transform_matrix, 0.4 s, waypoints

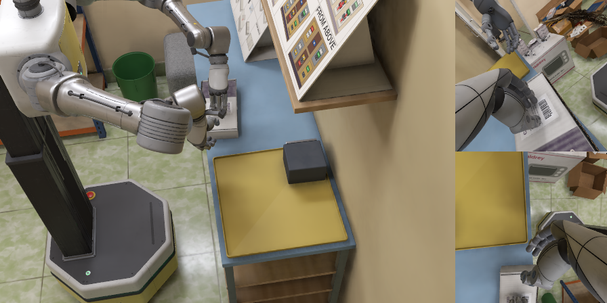R 499 -149 942, 46 61 -64, -46 -45 -76, 39, tips 14 23 134, 25 78 135, 7 79 135, -12 79 131. L 529 48 864, 0 -2 -100, 13 99 -2, 23, tips 15 -31 134, 25 -70 136, 6 -70 135, -11 -71 131. Base. Camera 455 -1254 2170, 5 64 -77, 99 -15 -6
right matrix: 0.758 -0.461 0.462 0.499 -0.649 -0.453 0.612 -0.149 -0.073 -0.763 -0.642 0.942; gripper: 0.039; thumb: 0.014 0.023 0.134; index: 0.025 0.078 0.135; middle: 0.007 0.079 0.135; ring: -0.012 0.079 0.131
left matrix: -0.991 0.135 -0.003 0.529 0.135 0.991 -0.024 0.048 -0.001 -0.025 -1.000 0.864; gripper: 0.023; thumb: 0.015 -0.031 0.134; index: 0.025 -0.070 0.136; middle: 0.006 -0.070 0.135; ring: -0.011 -0.071 0.131
base: 0.000 0.000 0.000

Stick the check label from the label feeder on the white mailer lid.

right matrix: 0.757 -0.460 0.463 0.498 -0.649 -0.453 0.611 -0.149 -0.072 -0.764 -0.642 0.943; middle: 0.007 0.078 0.135
left matrix: -0.991 0.135 -0.001 0.507 0.135 0.990 -0.028 0.051 -0.002 -0.028 -1.000 0.865; gripper: 0.024; thumb: 0.015 -0.030 0.134; middle: 0.006 -0.071 0.135; ring: -0.011 -0.072 0.131
